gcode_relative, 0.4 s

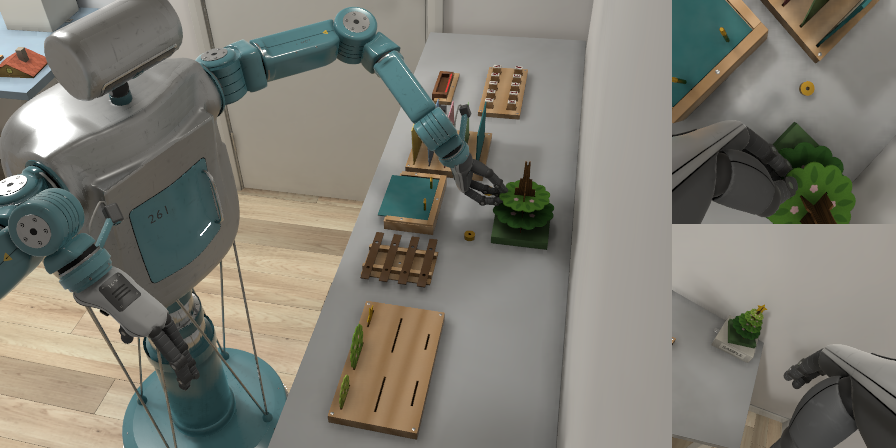R 496 -334 391, 0 0 -100, 100 0 0, 96, tips 15 -12 123, 21 106 124, 4 106 125. L 578 519 105, 86 36 -36, 38 2 92, 0, tips 19 -52 120, 21 -63 128, 4 -62 125. Base. Camera 1097 -653 1133, -49 57 -66, 80 59 -8

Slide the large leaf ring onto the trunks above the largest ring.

T2 G91 G1 X-0.2 Y0.0 Z-6.7
